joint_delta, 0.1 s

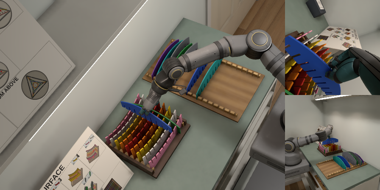R joints 27 75 88 82 -65 44 -41, 564 272 186, 34 8 -94, 7 99 11, 0, tips 12 33 104, 18 44 105, 3 46 105. Torso joints 580. Base. Camera 9 821 1453, 40 -39 -83, -82 -55 -14

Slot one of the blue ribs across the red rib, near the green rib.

R502510484510492480500501t502511496i498493497m500496498 B500500500
